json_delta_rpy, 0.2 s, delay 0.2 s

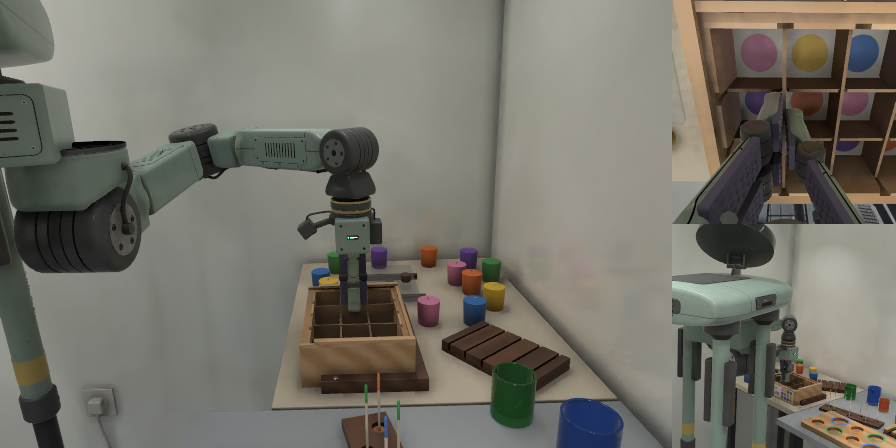R 599 -11 63, 0 -1 -100, -40 -92 1, 1. Base. Camera 301 -653 386, 37 89 -26, 92 -40 -4

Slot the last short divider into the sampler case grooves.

{"arm": {"position": {"x": 0.0, "y": 0.0, "z": -0.3}, "grip": 0.00}}
